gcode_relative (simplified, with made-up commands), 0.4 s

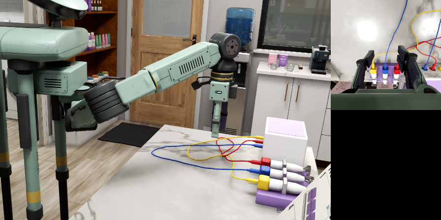R 686 -161 1028, 1 0 -100, 23 97 0, 60. Base. Camera 563 -1157 1375, -3 96 -29, 100 5 5

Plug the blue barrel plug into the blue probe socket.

G91 G1 X-14.5 Y3.5 Z5.6
